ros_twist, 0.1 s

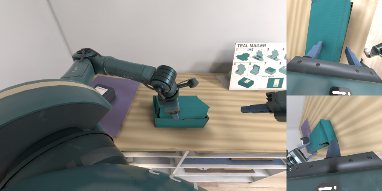R 579 -2 146, 0 70 -71, 44 -64 -63, 0. L 408 205 116, 46 -7 -89, -66 -69 -29, 74. Base. Head 47 41. Camera 87 62 473, 51 55 -66, 73 -68 0

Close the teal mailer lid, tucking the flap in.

right_twist: {linear: {x: 0.000, y: 0.000, z: 0.000}, angular: {x: 0.00, y: 0.00, z: 0.00}}
right_gripper: {position: 0.000}
left_twist: {linear: {x: -0.012, y: -0.012, z: -0.067}, angular: {x: 0.01, y: -0.03, z: 0.00}}
left_gripper: {position: 0.074}
cmd_vel: {linear: {x: 0.000, y: 0.000}, angular: {z: 0.00}}
head: {pan: 0.00, tilt: 0.00}
